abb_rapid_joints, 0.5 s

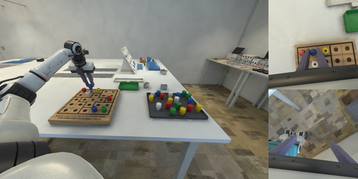R joints 2 139 25 94 -36 104 -158, 328 -339 275, 0 0 -100, 0 -100 0, 128. L joints 140 94 -111 77 -109 99 23, 365 720 85, 24 24 -94, 70 -71 0, 26. Torso joints 377. Base. Head 45 28. Camera 135 64 375, 63 62 -46, 70 -71 0
T_ROB_R: MoveAbsJ [2.4,139.4,24.7,94.5,-36.3,104.5,-157.7], vmax, fine, tool0;
T_ROB_R: g_MoveTo 128.0;
T_ROB_L: MoveAbsJ [139.8,93.9,-111.1,77.0,-109.1,98.8,23.2], vmax, fine, tool0;
T_ROB_L: g_MoveTo 25.9;
Set_torso [376.9];
Set_base [0.0,0.0,0.0];
Set_head [44.6,27.7];

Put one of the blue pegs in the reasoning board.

T_ROB_L: MoveAbsJ [138.0,95.5,-111.9,78.4,-108.9,96.1,23.9], vmax, fine, tool0;
T_ROB_L: g_MoveTo 17.0;
